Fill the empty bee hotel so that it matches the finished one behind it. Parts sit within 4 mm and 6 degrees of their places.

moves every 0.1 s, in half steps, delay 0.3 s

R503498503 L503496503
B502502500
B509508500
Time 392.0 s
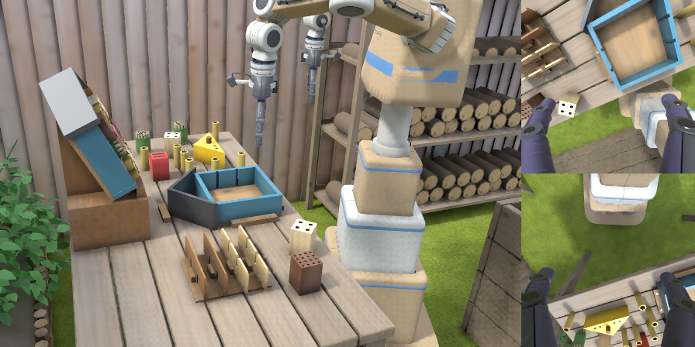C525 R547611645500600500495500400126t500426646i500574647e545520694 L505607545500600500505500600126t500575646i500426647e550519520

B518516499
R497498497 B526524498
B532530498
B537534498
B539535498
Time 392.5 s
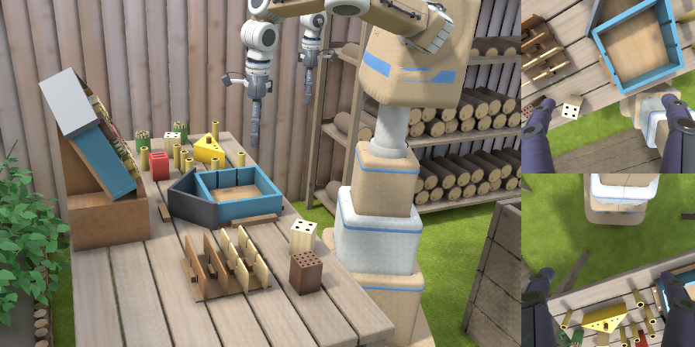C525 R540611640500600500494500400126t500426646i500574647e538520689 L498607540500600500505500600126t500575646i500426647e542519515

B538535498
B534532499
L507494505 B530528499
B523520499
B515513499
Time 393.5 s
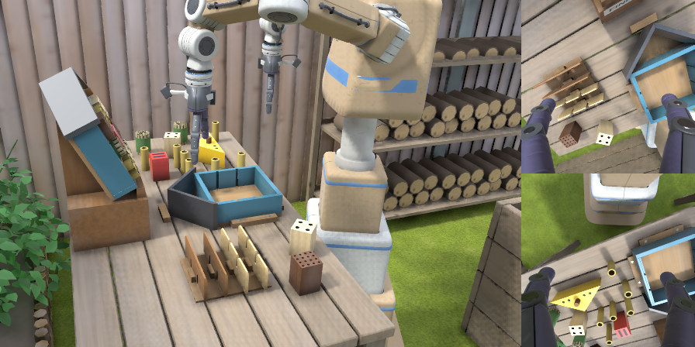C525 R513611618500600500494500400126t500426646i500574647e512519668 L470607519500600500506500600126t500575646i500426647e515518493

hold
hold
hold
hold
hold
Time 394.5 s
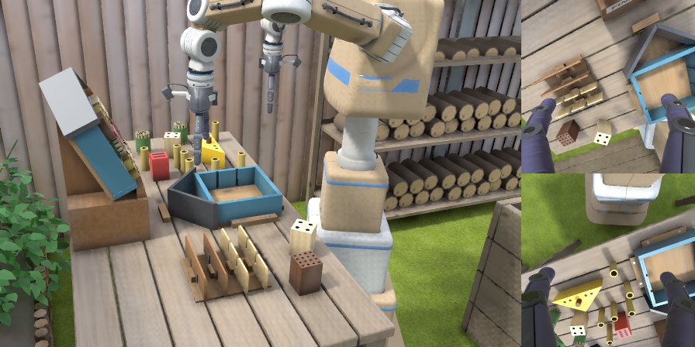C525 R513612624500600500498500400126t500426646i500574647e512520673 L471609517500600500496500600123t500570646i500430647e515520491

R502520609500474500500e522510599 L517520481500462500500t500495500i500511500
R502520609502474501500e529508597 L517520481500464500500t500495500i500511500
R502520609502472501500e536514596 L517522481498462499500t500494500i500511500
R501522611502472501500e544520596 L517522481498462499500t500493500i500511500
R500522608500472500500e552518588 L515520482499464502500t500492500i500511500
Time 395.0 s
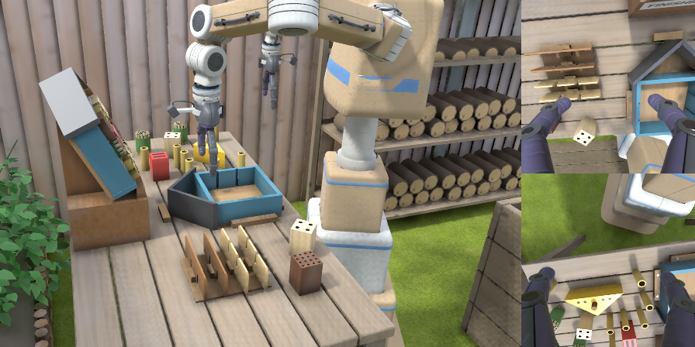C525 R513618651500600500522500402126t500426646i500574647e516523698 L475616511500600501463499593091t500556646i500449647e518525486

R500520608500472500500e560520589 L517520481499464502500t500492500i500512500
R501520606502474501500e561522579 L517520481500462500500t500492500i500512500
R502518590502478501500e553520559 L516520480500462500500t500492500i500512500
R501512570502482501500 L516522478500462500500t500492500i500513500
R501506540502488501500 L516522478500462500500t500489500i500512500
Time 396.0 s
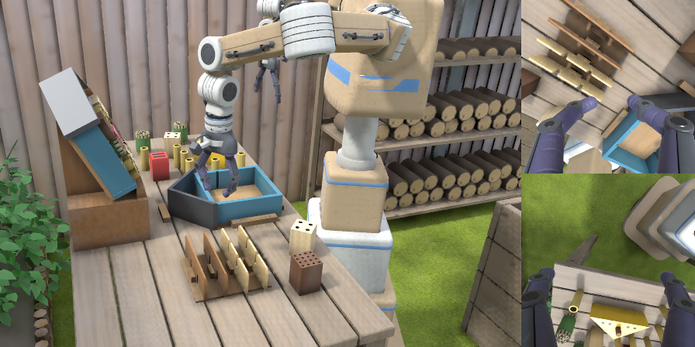C525 R512626689500600500553500415126t500426646i500574647e537530728 L482628501500600500412500548031t500528646i500480647e524534477

L517522481499464502500t500492498i500511496
L518522479500464500500t500483494i500522490
L518524479500462500500t500501501i500494502
L516526480500462500500i500487505
L516528480500462500500
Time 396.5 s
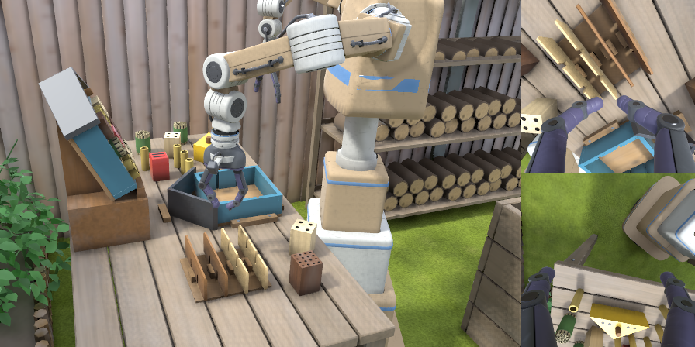C525 R512626688500600500553500415126t500426646i500574647e537530728 L486635495500600500401500517002t500513643i500494642e528539473

L516530480500464500500
L516534480500462500500
L516538480500464500500e500512500
L514544484499468502500e495516502
L511544487499476502500e494520504
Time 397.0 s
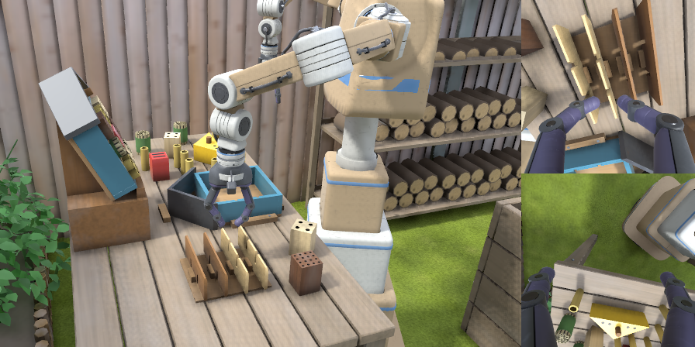C525 R512626688500600500553500415126t500426646i500574647e537530728 L489643490500600501402500482021t500520646i500482647e531544471

L509530493500486500500e494520504
L504508499500496500500
hold
hold
hold
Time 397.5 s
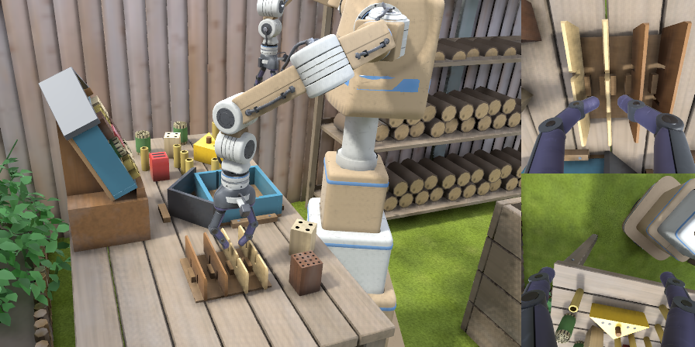C525 R512626688500600500553500415126t500426646i500574647e537530728 L491653486500600500407500464021t500520646i500482647e531547471

hold
R502496501
R504496501 L504494501
R504496501
hold
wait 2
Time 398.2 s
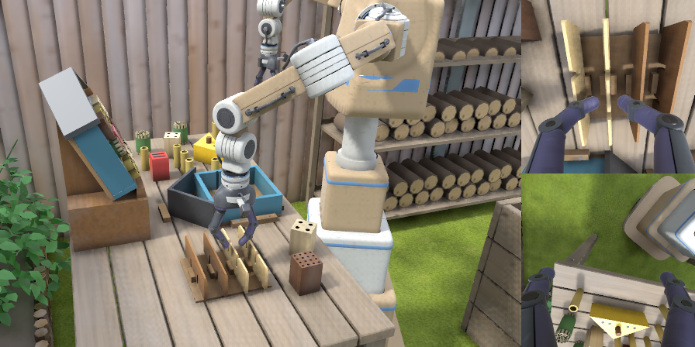C525 R512626688500600500553500415126t500426646i500574647e537530728 L492652487500600500406500465021t500520646i500482647e531547471

L500526500t500496500i500505500
L498550499e484538516
L500540500t500496500i500505500
Lt500496500i500505500
Lt500496500i500505500
Lt500496500i500505500
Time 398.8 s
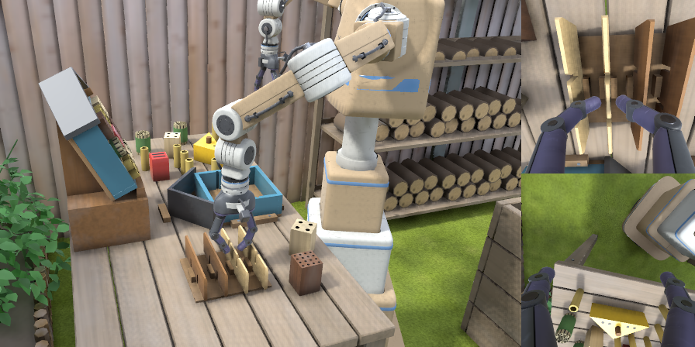C525 R512626688500600500553500415126t500426646i500574647e537530728 L491659487501600500406501465014t500516646i500485647e529552473

Lt500496500i500505500
Lt500495500i500505500
Lt500496498i500508496
Lt500492496i500515492
Lt500487493i500521488
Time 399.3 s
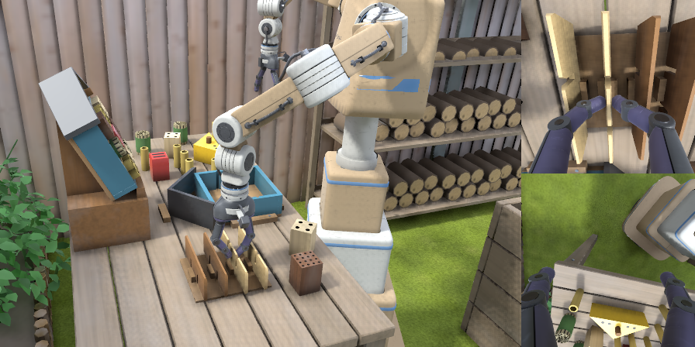C525 R512626688500600500553500415126t500426646i500574647e537530728 L491659486500600500406500465004t500511646i500490647e529552473

L502494501i500519490
L502470501t500486494i500520490
L501444503t500487494
L503418510498500499500
L505408523
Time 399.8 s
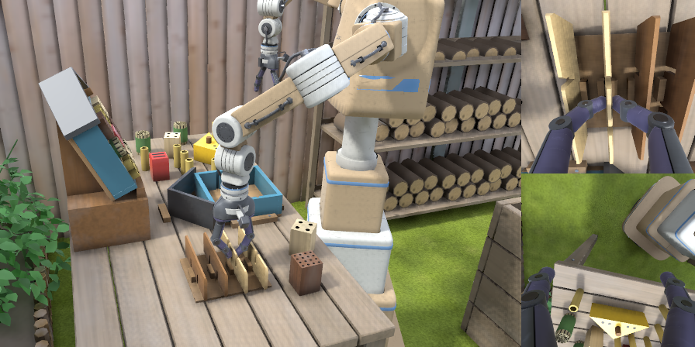C525 R512626688500600500553500415126t500426646i500574647e537530728 L491659486500600500406500465001t500510645i500492646e530551472

L507418551
L508446579
L508472598499500497500e450482533
Re497498497 L508490605e438488548
L509498607498500499500e436494554
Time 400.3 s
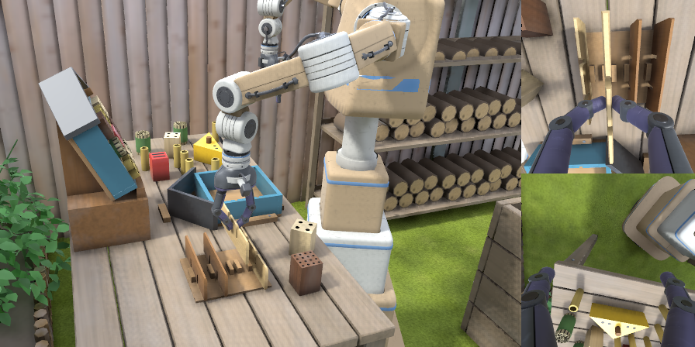C525 R513626688500600500553500415126t500426646i500574647e537530728 L492640494500600500406499465001t500510645i500492646e531543471

L511498608498500499500
L511496608
L509498605499500497500
L509498605
L509496605
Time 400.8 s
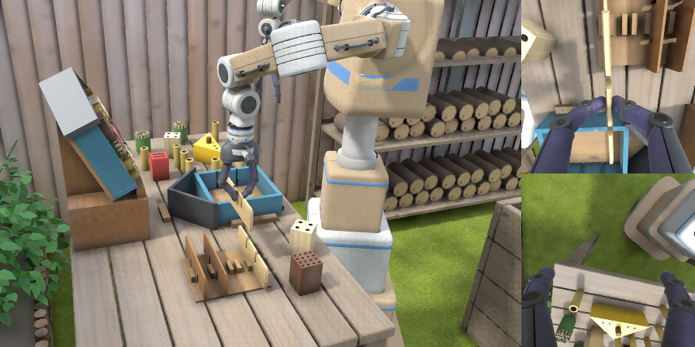C525 R512626688500600500553500415126t500426646i500574647e537530728 L493638521500600497406499465001t500510645i500492646e516542485

L509498605500500500500e452502593
L510498603498500499500e457494604
L510500599e466498602
L507500594500500500500
L508508579
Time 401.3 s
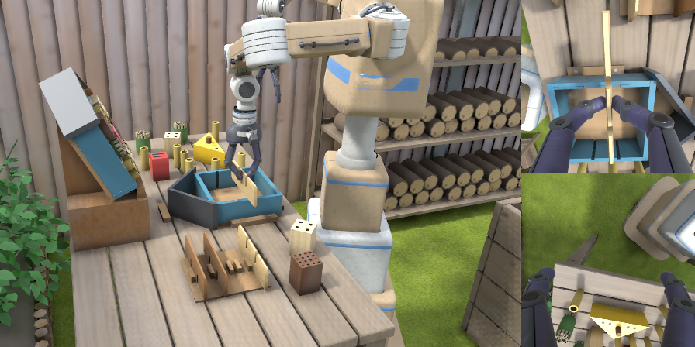C525 R513626689500600500553500415126t500426646i500574647e537530728 L495638548501600496406500465001t500510645i500492646e503543509

L507512560500500500500
L504508531
L503502510
hold
hold
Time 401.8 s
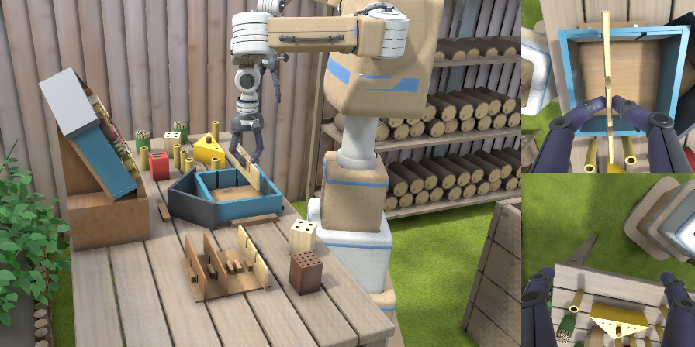C525 R512626689500600500553500415126t500426646i500574647e537530728 L497640569502600494406500465001t500510645i500492646e499545527

hold
hold
L503498497
L502498494
hold
hold
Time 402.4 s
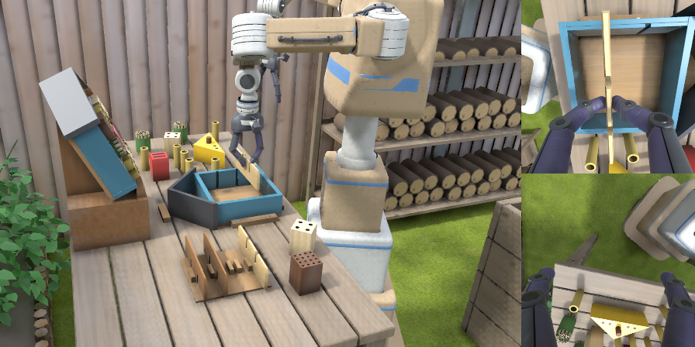C525 R512626689500600500553500415126t500426646i500574647e537530728 L497640570502600495406500465001t500510645i500492646e499546527

hold
L505506498
L505516498499500502500
L505518498
L503514499
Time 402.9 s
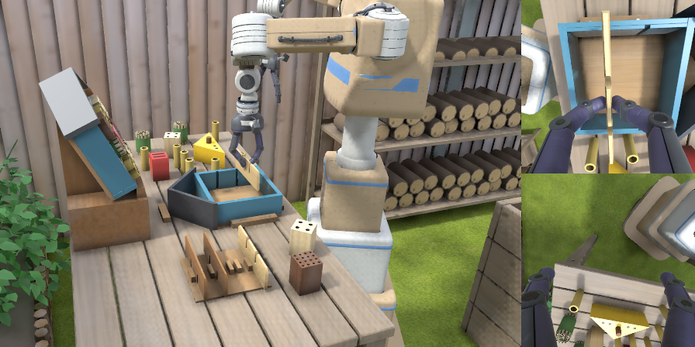C525 R512626689500600500553500415126t500426646i500574647e537530728 L497641569502600495406500465001t500510645i500492646e499546526

L502512501
L500510500
L500512500501502503500
L503516499503502503500
L504524495506500502500
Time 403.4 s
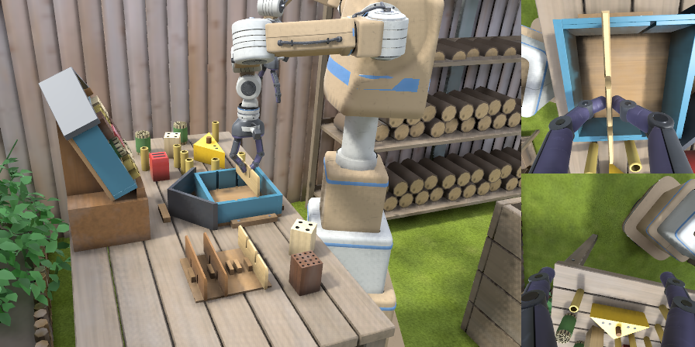C525 R512626689500600500553500415126t500426646i500574647e537530728 L497646569501600494406499465001t500510645i500492646e500549528

L505532493508498503500
L503536492508500503500
L504538495
L503532497
L503526497
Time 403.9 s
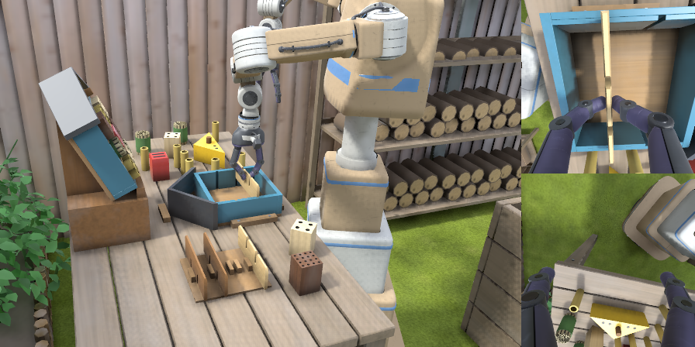C525 R512626689500600500553500415126t500426646i500574647e537530728 L497653569499600499406499465001t500510645i500492646e500554525

hold
L501502498
hold
hold
Lt500490495i500515493
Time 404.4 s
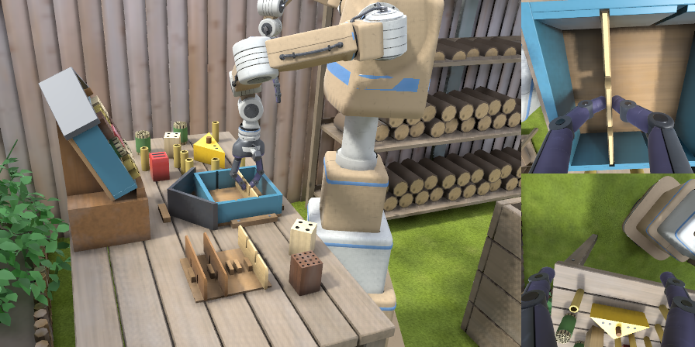C525 R513626689500600500553500415126t500426646i500574647e537530728 L497659569499600499406499465001t500510645i500492646e501558525

Lt500497499i500505498
L503498499t500501500i500499500
Lt500503500i500497500
Lt500505500i500495500
Lt500509500i500490500
Lt500506500
Li500495500
hold
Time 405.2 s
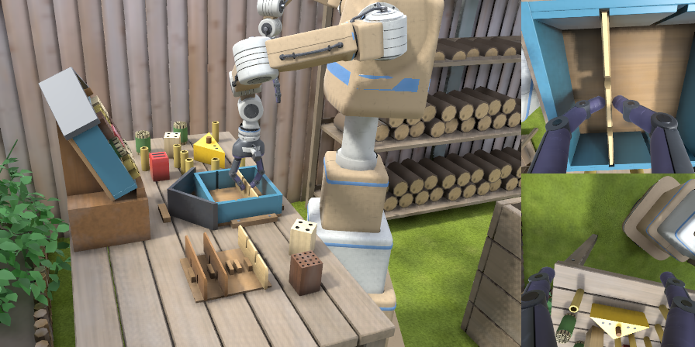C525 R512626689500600500553500415126t500426646i500574647e537530728 L497659569499600499406499465013t500516646i500486646e501558525

hold
L501492496
L501470490
L504446478
L505438451
L505442425e509454427
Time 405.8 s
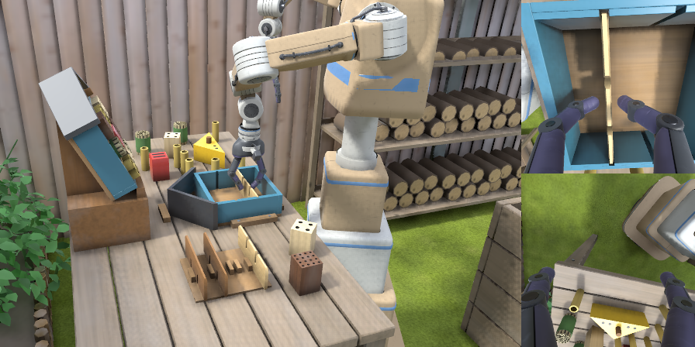C525 R512626689500600500553500415126t500426646i500574647e537530728 L497656568499600500406499465021t500519646i500481647e501557524

L508458405e519460411
L509476397e529472406
L508488393
L508494395
L508498395
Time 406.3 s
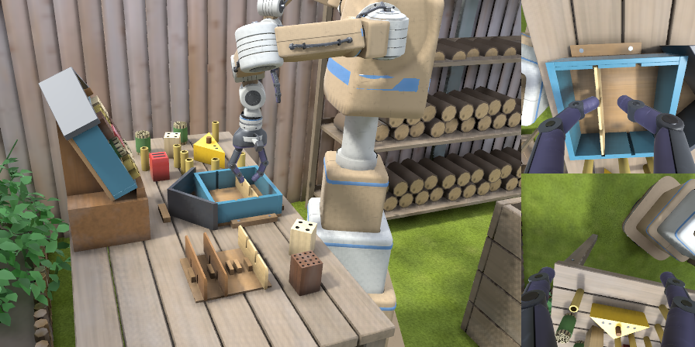C525 R513626689500600500553500415126t500426646i500574647e537530728 L498645549499600500406499465021t500519646i500481647e505547504

L508498393
L508498395501498498500
L508498395
L507500396e562492444
L508502399e562494452
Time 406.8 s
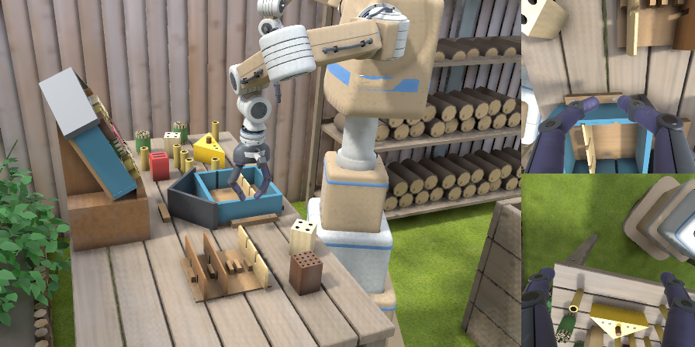C525 R512626689500600500553500415126t500426646i500574647e537530728 L500644522500600500406500465021t500519646i500481647e520545481

L508510401
L509520410
L506532434
L505538457
L503526480
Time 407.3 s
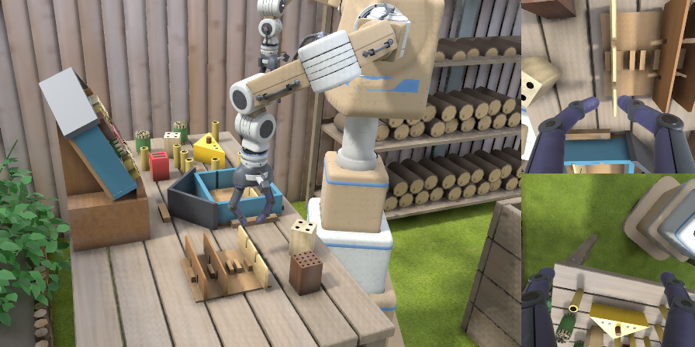C525 R513626688500600500553500415126t500426646i500574647e537530728 L501647496500600501407500464021t500519646i500481647e536545468

L502508494
L502498501
hold
hold
hold
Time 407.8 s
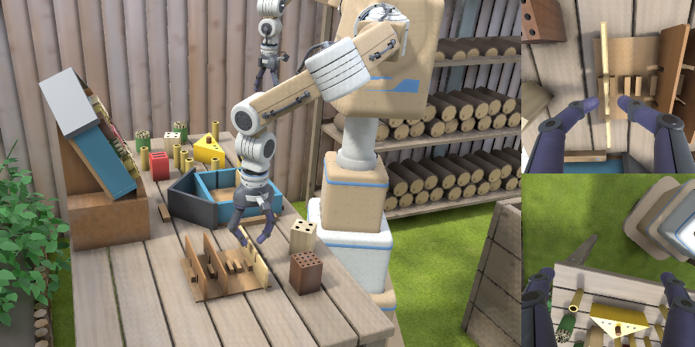C525 R512626688500600500553500415126t500426646i500574647e537530728 L502653490500600500407500464021t500519646i500481647e537547467

L501496503
L502496507
hold
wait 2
L502524501t500496500i500505500
L504546501500502500500
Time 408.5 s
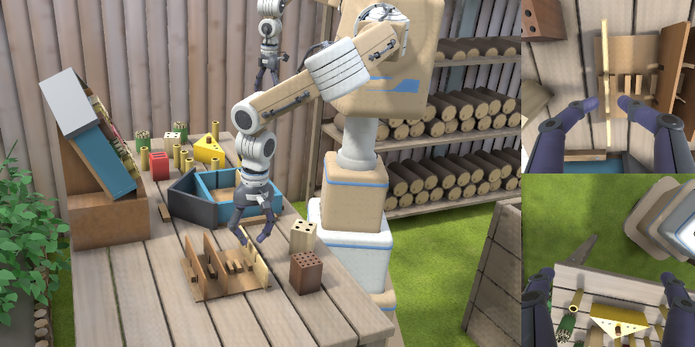C525 R512626688500600500553500415126t500426646i500574647e537530728 L502652490500600500407500464021t500519646i500481647e537547468

L504538501t500496500i500505500
Lt500496500i500505500
Lt500496500i500505500
Lt500496500i500505500
L502498501t500496501i500505500
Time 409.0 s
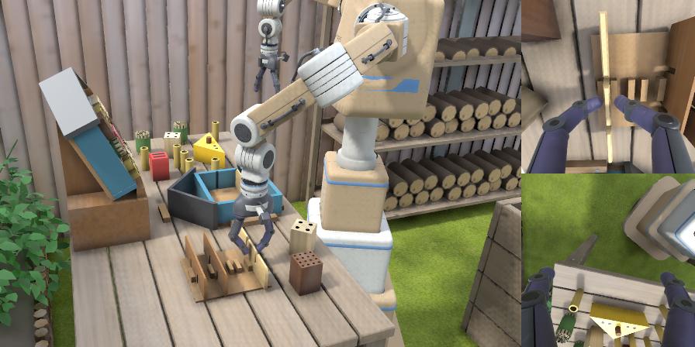C525 R512626688500600500553500415126t500426646i500574647e537530728 L502659490500600500406500465011t500514646i500487647e534550469

Lt500498501i500502500
Lt500496498i500508496
Lt500491495i500515492
Lt500487493i500520489
L502492501
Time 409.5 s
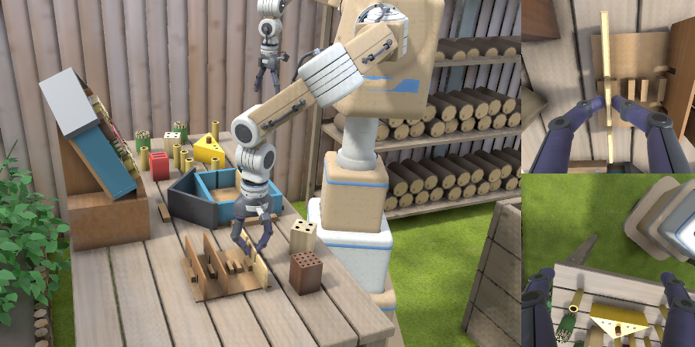C525 R512626688500600500553500415126t500426646i500574647e537530728 L502659490500600500406500465003t500511647i500491647e534550469

L502468501t500487494i500519491
L501440503
L500414513
L497404527
L489424555
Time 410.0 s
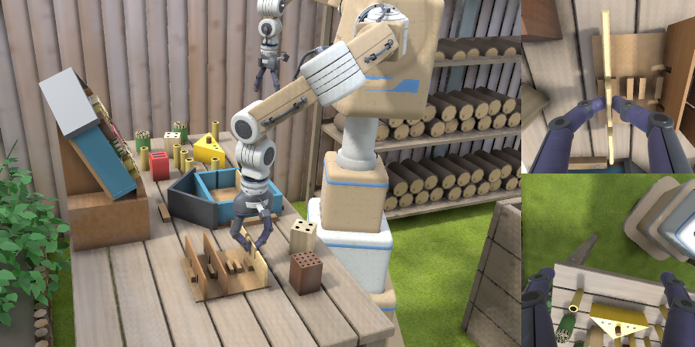C525 R512626688500600500553500415126t500426646i500574647e537530728 L502654490500600500406500465001t500510645i500492646e537548468

L479452584499500497500
L474476603497500497500
L473490607
L474496610498500499500
L475496606498500499500
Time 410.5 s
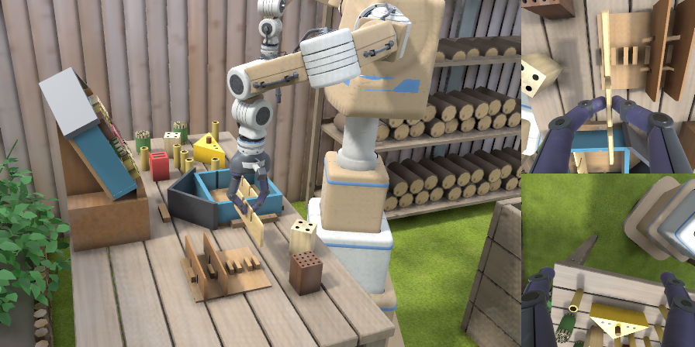C525 R512626688500600500553500415126t500426646i500574647e537530728 L497638506500600499406500465001t500510645i500492646e529542472

L477498608e424500590
L475498608
L473496605498500499500
L475496608
L475498606
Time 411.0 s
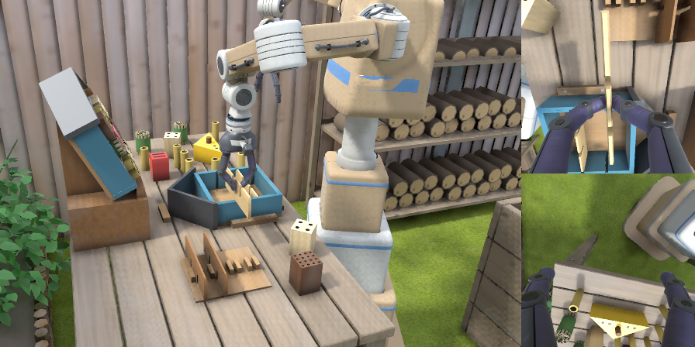C525 R512626689500600500553500415126t500426646i500574647e537530728 L490638534501600497406500465001t500510645i500492646e510543494

Re498502499 L479502596500500500500e470494604
L482508581e477490594
L484510562499500502500e486502576
L493508532
hold
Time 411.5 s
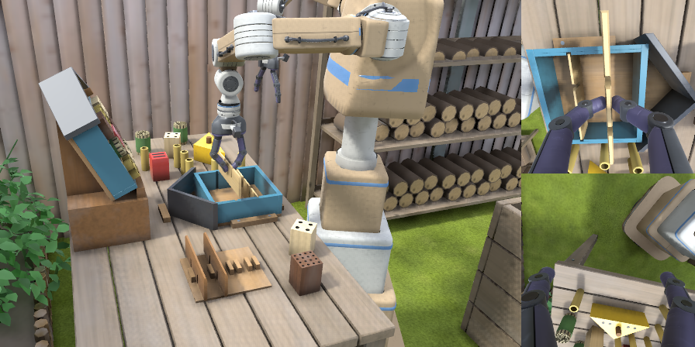C525 R512626689500600500553500415126t500426646i500574647e537530728 L484639560502600496406500465001t500510645i500492646e500543520

hold
hold
hold
hold
L501498496
